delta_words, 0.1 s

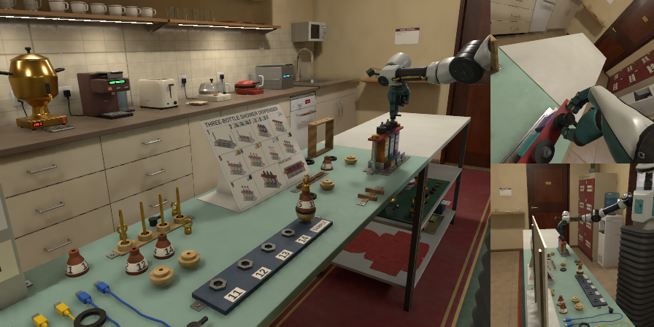R 600 257 1485, 0 100 0, 46 0 89, 35, tips 15 21 125, 24 71 126, 6 71 125, -10 41 62, -22 40 56. Base. Camera 459, -1 29 96, 100 3 0

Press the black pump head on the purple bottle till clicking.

R right 0t500500500i500500500m500501500r500499502l501499502 B500500500
